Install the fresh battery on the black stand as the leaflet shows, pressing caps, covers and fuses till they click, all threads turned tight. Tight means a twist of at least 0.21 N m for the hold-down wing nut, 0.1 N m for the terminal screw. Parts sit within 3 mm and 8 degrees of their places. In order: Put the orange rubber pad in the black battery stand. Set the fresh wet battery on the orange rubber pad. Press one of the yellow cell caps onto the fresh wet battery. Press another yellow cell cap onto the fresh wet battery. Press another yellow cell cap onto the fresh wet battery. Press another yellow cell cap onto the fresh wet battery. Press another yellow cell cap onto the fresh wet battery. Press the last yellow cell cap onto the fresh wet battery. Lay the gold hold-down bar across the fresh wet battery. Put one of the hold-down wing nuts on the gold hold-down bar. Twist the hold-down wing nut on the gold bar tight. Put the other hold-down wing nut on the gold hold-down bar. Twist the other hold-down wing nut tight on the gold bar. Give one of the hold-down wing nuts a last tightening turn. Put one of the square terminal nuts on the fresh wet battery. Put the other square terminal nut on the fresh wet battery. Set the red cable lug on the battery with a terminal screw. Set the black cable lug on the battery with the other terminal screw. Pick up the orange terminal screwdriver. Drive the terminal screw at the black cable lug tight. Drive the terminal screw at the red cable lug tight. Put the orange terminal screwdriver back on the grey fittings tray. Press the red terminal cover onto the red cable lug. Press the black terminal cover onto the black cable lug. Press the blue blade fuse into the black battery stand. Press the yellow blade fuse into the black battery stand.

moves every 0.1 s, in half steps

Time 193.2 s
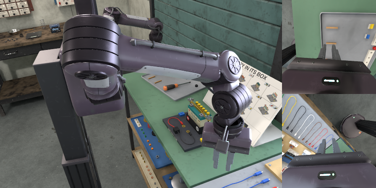C531 R544633364500600500406500534020e476535346 L508677620494600501586505550019e452581588

L478510596499446490500
L483506580501456492500
L488504559503468494500
L494500531503482496500
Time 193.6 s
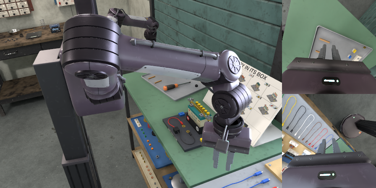C531 R544633364500600500406500534020e476535346 L505680638499600500565501576019e458582587

hold
hold
hold
L498498498500500500500
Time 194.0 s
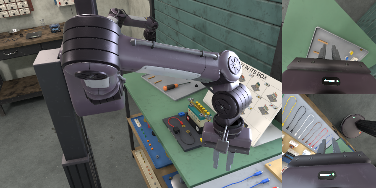C531 R544633364500600500406500534020e476535346 L505679639500600500563500578019e458583587

hold
B499503498
B497510492
L496498497 B494520484
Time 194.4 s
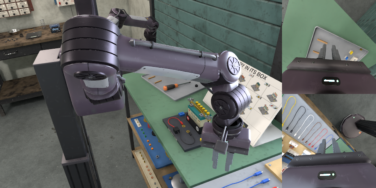C531 R543633364500600501406499535020e474535347 L506679640500600500563500577019e459583588

B490530476
B488539469
B486546463
B485552459
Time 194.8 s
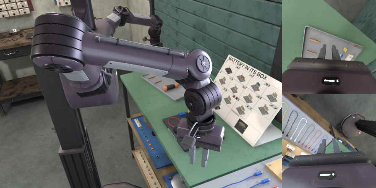C531 R526633370500600501410500544020e456535359 L514679648500600500570500571019e463583601

B484555456
B484556454
B484555455
B484553457
